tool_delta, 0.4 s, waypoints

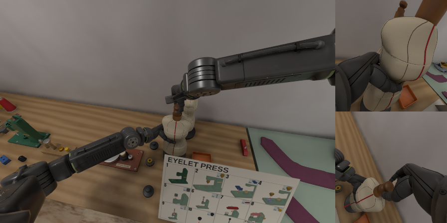R 36 341 348, 1 100 2, -33 -2 94, 20, tips 14 16 105, 12 59 106, 5 38 59, -9 35 52, -18 34 46. L 35 525 347, 86 47 -21, -24 0 -97, 58, tips 13 -7 105, 18 -81 107, 3 -74 106, -11 -76 103, -23 -76 91. Base. Camera 709, 0 73 69, 100 0 0

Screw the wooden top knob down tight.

R500500500500500500491t483507500i516494500m500500499r500500500l501500499 L500499500500500500485t502472496i501504501m500509499r500504500l500500500 B500500500
